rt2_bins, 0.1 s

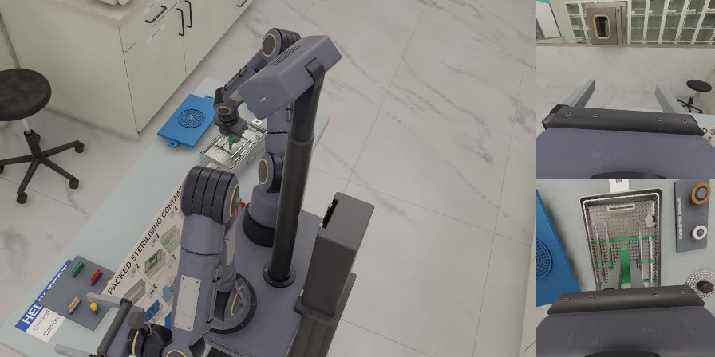R 343 -484 85, -4 -26 -97, -99 16 0, 13. L 249 414 419, 99 15 -7, 14 -98 -10, 110. Base. Camera -220 701 1421, 22 -61 -76, -91 -40 6

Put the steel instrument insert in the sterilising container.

0 129 128 122 128 128 128 255 128 128 128 128 128 128 0 128 128 128
